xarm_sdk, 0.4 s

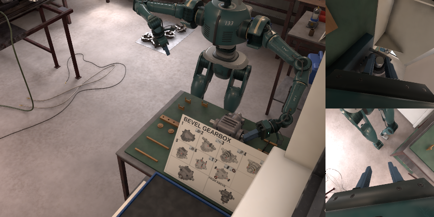R 306 -236 1067, -27 19 -94, 58 81 0, 48. L 604 410 967, 73 -62 -29, 34 -3 94, 27. Base. Camera 1679 656 2157, -60 -40 -69, -55 84 -1
right.set_servo_cartesian([305.7, -236.4, 1066.7, -179.9, -19.2, 144.2])
right.set_gripper_position(368)
left.set_servo_cartesian([604.4, 410.1, 967.1, 107.0, 11.1, 53.3])
left.set_gripper_position(208)
base.move(0.0, 0.0, 0.0)

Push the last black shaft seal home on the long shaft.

left.set_servo_cartesian([603.9, 400.4, 967.2, 107.0, 11.1, 53.3])
base.move(0.0, 0.1, 0.0)
